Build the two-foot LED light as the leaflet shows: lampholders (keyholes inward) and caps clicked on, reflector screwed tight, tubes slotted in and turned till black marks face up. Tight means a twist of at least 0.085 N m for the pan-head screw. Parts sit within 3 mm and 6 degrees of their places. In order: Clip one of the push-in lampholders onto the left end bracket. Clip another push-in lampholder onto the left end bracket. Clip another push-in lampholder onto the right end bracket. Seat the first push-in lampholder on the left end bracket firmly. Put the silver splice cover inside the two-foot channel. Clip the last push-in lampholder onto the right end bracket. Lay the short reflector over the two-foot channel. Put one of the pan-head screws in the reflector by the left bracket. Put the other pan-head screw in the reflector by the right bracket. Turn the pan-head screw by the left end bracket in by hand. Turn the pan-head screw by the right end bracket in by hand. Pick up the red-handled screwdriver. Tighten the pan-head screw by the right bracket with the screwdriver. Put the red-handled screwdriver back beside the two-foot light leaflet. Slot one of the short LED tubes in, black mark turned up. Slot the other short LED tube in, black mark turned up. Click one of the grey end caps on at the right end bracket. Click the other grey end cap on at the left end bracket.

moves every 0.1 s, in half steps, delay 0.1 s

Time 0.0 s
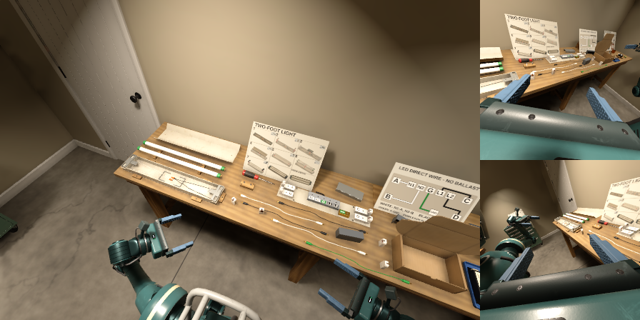C550 R570687291424511564565516574110e605752230 L452695331583528549551500414110e381750318

hold
R500496500 L500498500
R500490500e500490500 L500490500e500490500
R500480500e500480500 L500480500e500480500
R500470500e500470498 L500470500e502470500
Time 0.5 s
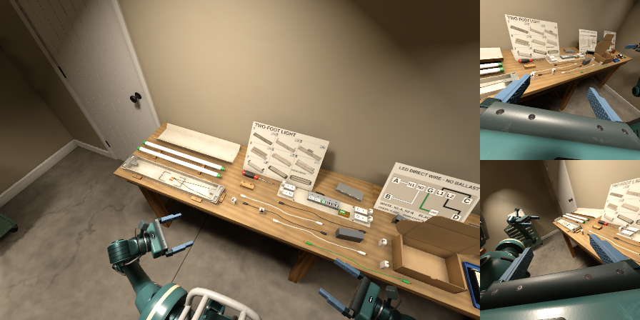C550 R570685291424511564565516574110e605750230 L452693331583528549551500414110e381747318

R500462500e500462500 L500462500e500460500
R500452500e502454502 L500452500e496450500
R500448500e504450504 L500448500e494444500
R500452500e502454502 L500452500e496452500
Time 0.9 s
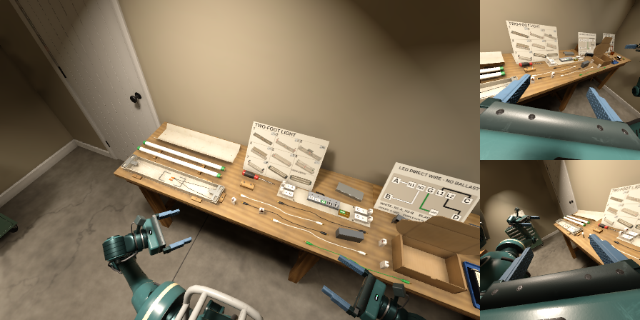C550 R570675291424511564565516574110e606740230 L452683331583529549551501414110e380737318

R500460500e500460500 L500460500e500460500
R500462500e498462498 L500462500e502464500
R500458500e500458500 L500458500e500458500
R500458500e500458500 L500458500e500458500
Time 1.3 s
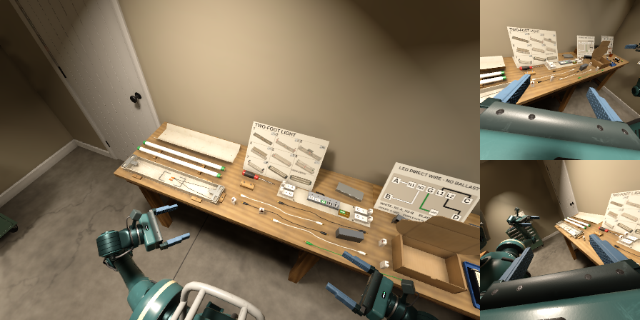C550 R570666291424511564565516574110e606731230 L452674331583528549551500414110e380728318

R500462500e500462500 L500460500e502462500
R500460500e500460500 L500460500e500460500
R500458500e500460500 L500460500e500460500
R500460500e500460498 L500460500e500462500
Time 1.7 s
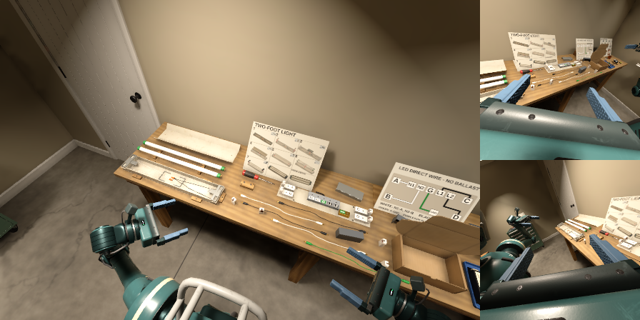C550 R570657291424511564565516574110e606722231 L452666331583528549551500414110e380719318

R500460500e500460498 L500460500e500460500
R500460500e500460500 L500460500e500460500
R500462500e498462500 L500462500e502464500
R500458500e500458500 L500458500e500458500
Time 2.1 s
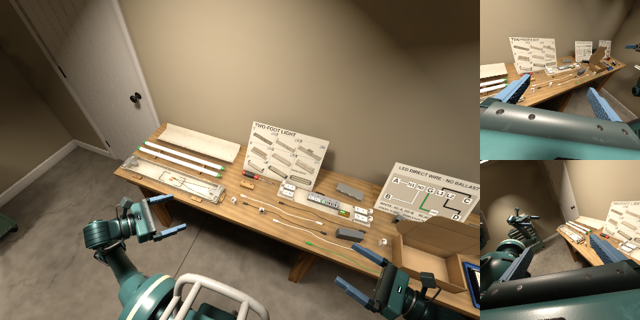C550 R570649291424511564565516574110e606714230 L452657331583528549551500414110e380711318

R500458500e500458500 L500458500e500456500
R500460500e500460500 L500458500e500458500
R500458500e500460500 L500458500e500458500
R500460500e500460500 L500460500e500460500
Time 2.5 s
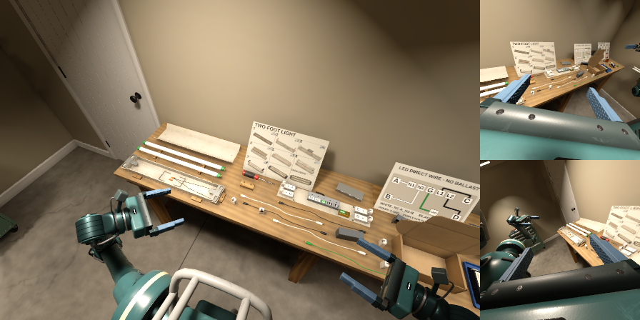C550 R570640291424511564565516574110e606705230 L452648331583528549551500414110e380702318

R500460500e500460500 L500460500e500460500
R500462500e500462500 L500462500e502462500
R500464500e498464498 L500464500e502466500
R500470500e496468496 L500470500e508472500
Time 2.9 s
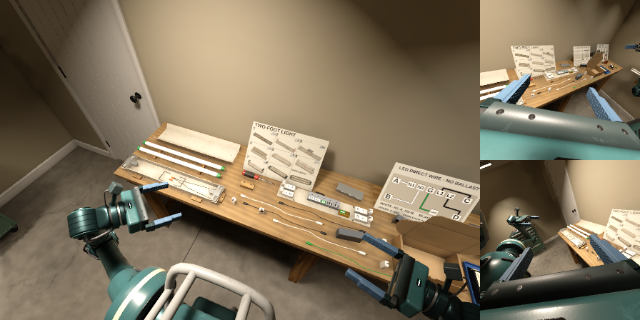C550 R570632291424511564565516574110e606697230 L452640331583528549551500414110e380694318

R500480500e496478496 L500480500e508482500
R500490500 L500490500
R500496500
hold
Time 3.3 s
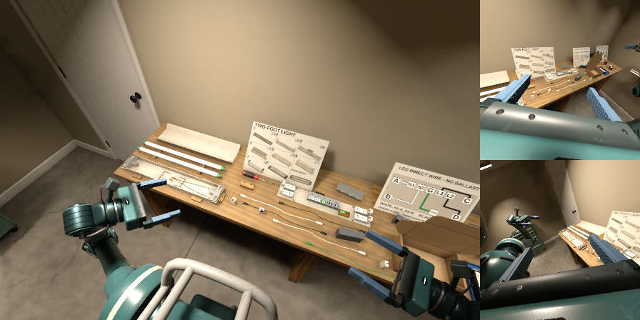C550 R570629291424511564565516574110e605694230 L452637331583528549551500414110e381692318

hold
hold
L515510519500502502460
L530522539500504502460
L545534560498506504460
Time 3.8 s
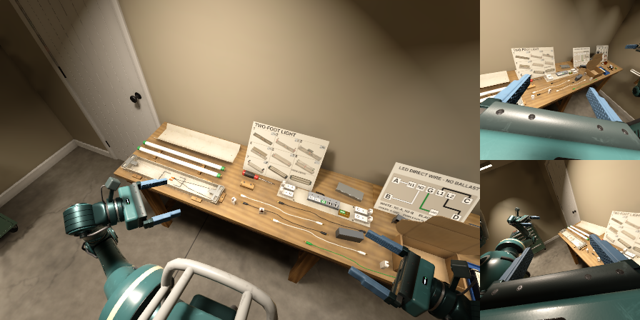C550 R570629291424511564565516574110e605694230 L454639334583529548550501413101e382693318

L553540570498506506460
L559548575498506506460
L559552571498506506460
L559558567498508506464
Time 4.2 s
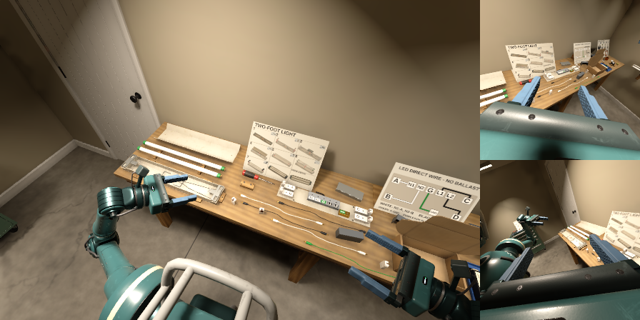C550 R570629291424511565565516574110e605694230 L466648349584534543546501411065e382694317

L561562563500508506500
L562568555500508508500
L562574549498510508500
L562578541498510508500
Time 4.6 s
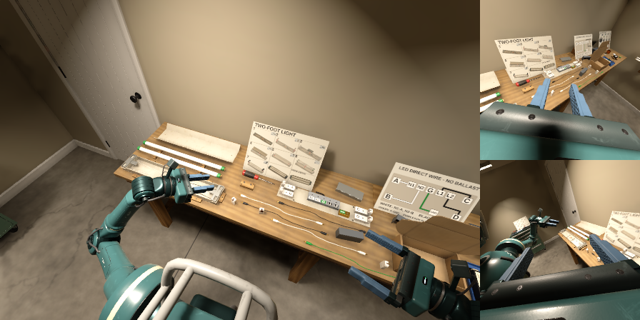C550 R570629291424511565565516574110e605694230 L479662361584539538540503408034e384694320

L561580535498510508500
L561584529498510510500
L561588525498510510500
L559588521498510510500
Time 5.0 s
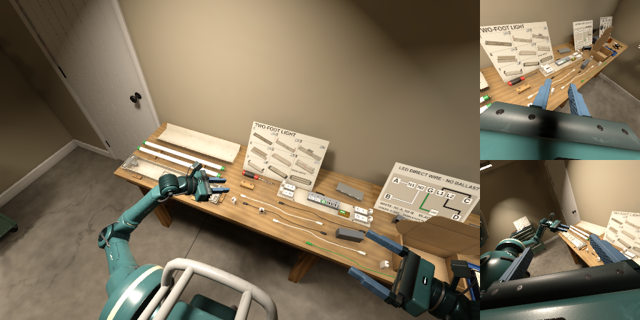C550 R570629291424511565565516574110e605694230 L492680369584546530532503405034e392699324

L559590519498510510500
L557590519498510510500e556538508
L557590519498510510500
L557588519498510508500
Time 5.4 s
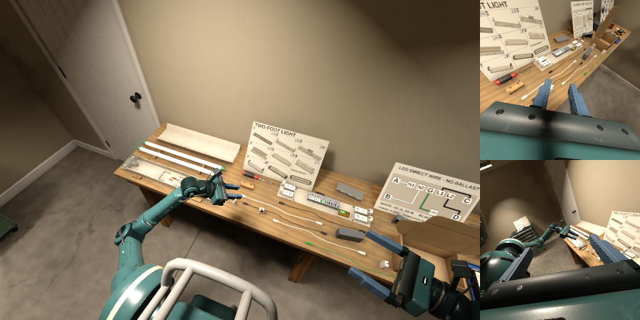C550 R570629291424511565565516574110e605694230 L504700373582553523525503403034e404707326

L557588519498510508500
L557588519496510510500
L557588521496510510500
L559590521498512510500
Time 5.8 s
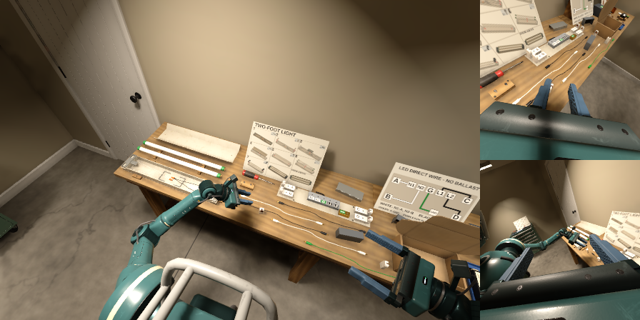C550 R570629291424511565565516574110e605694230 L516719377580559515517502401034e416711328

L557590519498512510500
L553584518498510510500
L551580518498508508500
L539562514500506506500
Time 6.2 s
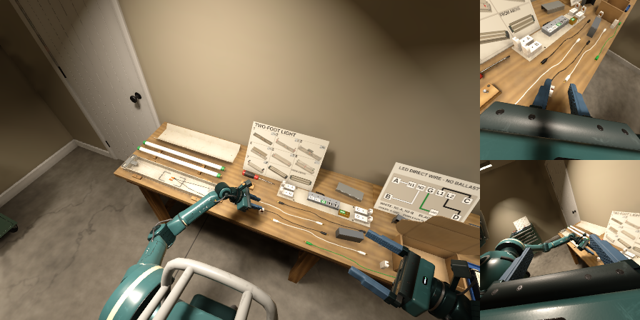C550 R570629291424511565565516574110e605694230 L528738381576565507508500400034e431713330

L528542509500504506500
L514520507
hold
hold
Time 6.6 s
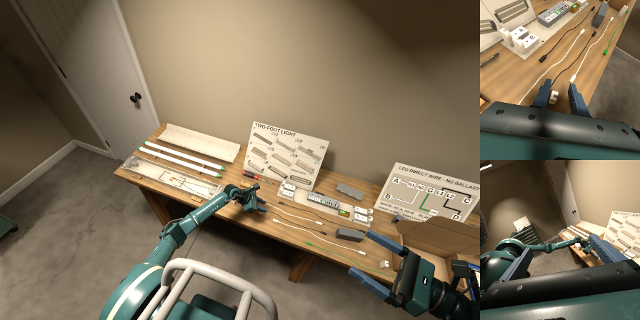C550 R570629291424511565565516574110e605694230 L533746382574567504505500400034e437712330

hold
L492508504500508500500
L488518505500516498500
L488530505500516498500
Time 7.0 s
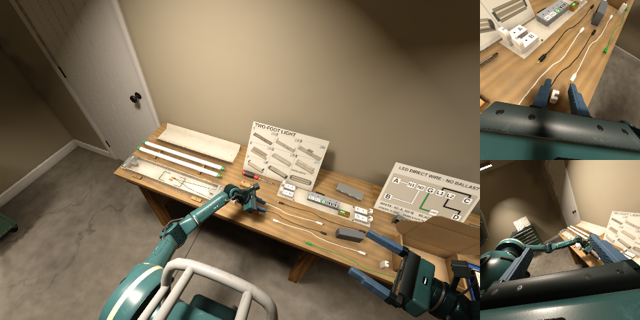C550 R570629291424511564565516574110e605694230 L532748383574567500500500400034e438712330

L492540504500512500500
L496540502500508500500
L500532502
L500518502
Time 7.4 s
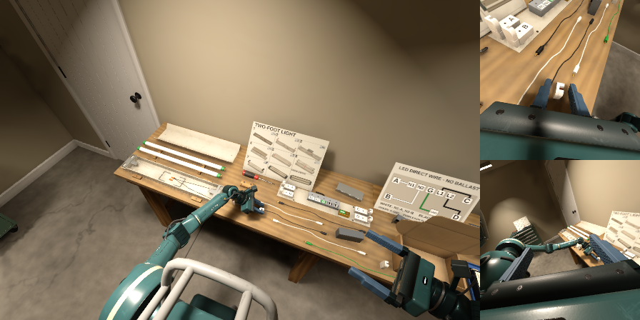C550 R570629291424511564565516574110e605694230 L531756384574567495494500400034e441712330

L500506500
hold
L500500500500500500466
hold
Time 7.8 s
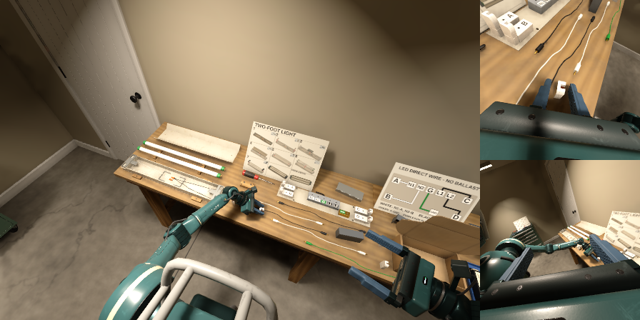C550 R570629291424511564565516574110e605694230 L531756384574567495494500400030e441712330

L500500500
hold
hold
hold
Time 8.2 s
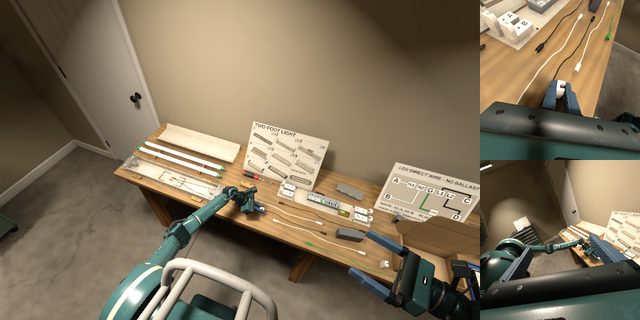C550 R570629291424511564565516574110e605694230 L531756383574567495494500400013e441712330

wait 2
L496476504500496500500
L490452510500492500500
L473446525500482500500e466496505
L456456540498472500500e460500500
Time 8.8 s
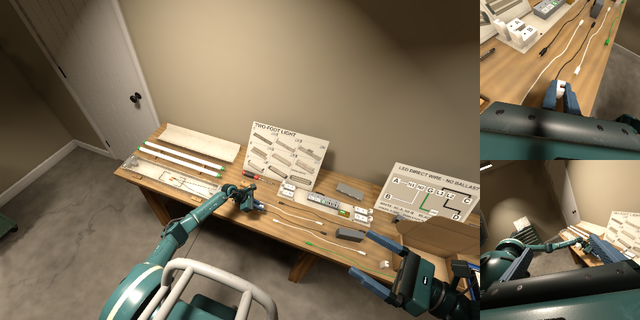C550 R570629291424511564565516574110e605694230 L528749386575567501501500400013e436712331

L448462550498466500500
L446464552500462500500
L448466550500462500500
L448466550500464500500
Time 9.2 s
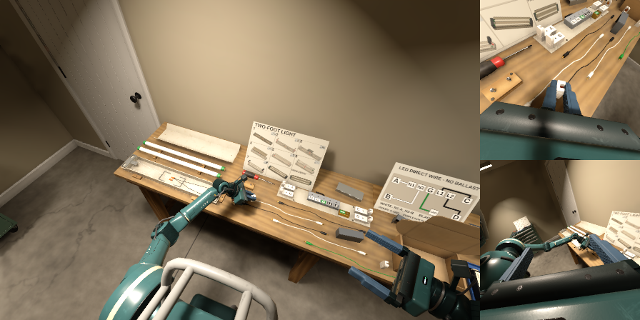C550 R570629291424511564565516574110e605694230 L517741397572567520527500404013e427711331

L446466552500464500500
L446466548500464502500
L446466550500464502500
L446464550500464500500
